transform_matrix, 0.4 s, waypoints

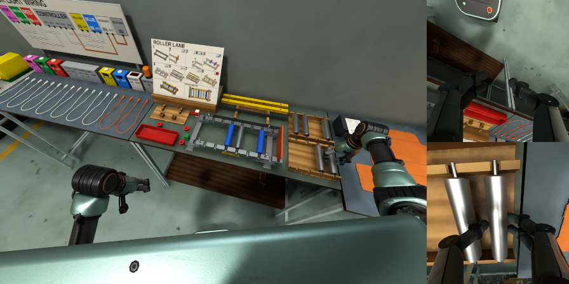R 434 -628 29, 0 0 -100, -33 -94 0, 31, tips 0 -24 145, 12 24 147, -12 23 147. L 330 269 129, 21 0 -98, -15 99 -3, 36, tips 0 27 145, 12 -26 146, -12 -26 147. Base. Camera 123 -7 731, 56 -4 -83, -8 -100 0
right matrix: 0.943 -0.334 0.000 0.434 -0.334 -0.943 -0.003 -0.628 0.001 0.003 -1.000 0.029; gripper: 0.031; thumb: 0.000 -0.024 0.145; index: 0.012 0.024 0.147; middle: -0.012 0.023 0.147
left matrix: -0.966 -0.153 0.206 0.330 -0.156 0.988 0.003 0.269 -0.204 -0.029 -0.979 0.129; gripper: 0.036; thumb: 0.000 0.027 0.145; index: 0.012 -0.026 0.146; middle: -0.012 -0.026 0.147
base: 0.000 0.000 0.000

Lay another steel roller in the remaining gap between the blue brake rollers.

right matrix: 0.947 -0.321 -0.004 0.435 -0.321 -0.947 0.003 -0.627 -0.005 -0.002 -1.000 0.030; gripper: 0.017; thumb: 0.000 -0.011 0.142; index: 0.012 0.012 0.143; middle: -0.012 0.013 0.144
left matrix: -0.968 -0.145 0.207 0.330 -0.148 0.989 0.000 0.269 -0.204 -0.030 -0.978 0.129; gripper: 0.035
base: 0.001 0.000 0.000
